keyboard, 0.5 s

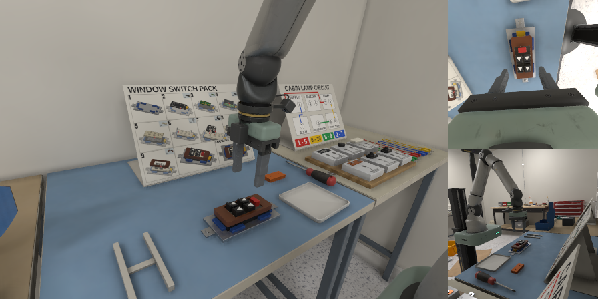R 64 224 447, 0 100 0, 56 0 -83, 65. Camera 346, 2 36 93, 100 -6 0

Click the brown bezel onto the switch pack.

> r53 w1
